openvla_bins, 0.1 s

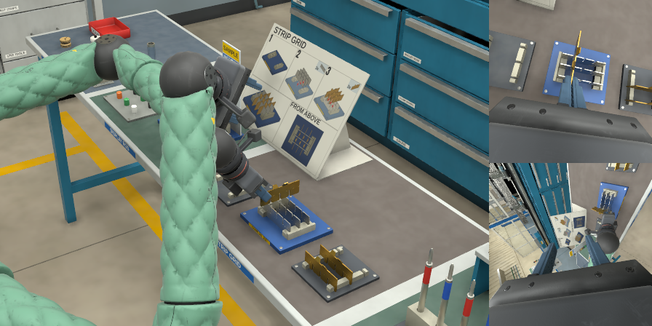R 4 -110 1301, 44 9 89, -41 91 11, 56. L 45 73 1653, 51 50 70, 53 45 -71, 1. Camera 1026, 0 -85 -53

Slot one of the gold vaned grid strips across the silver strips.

128 128 128 128 128 128 130 128 130 129 128 128 128 0
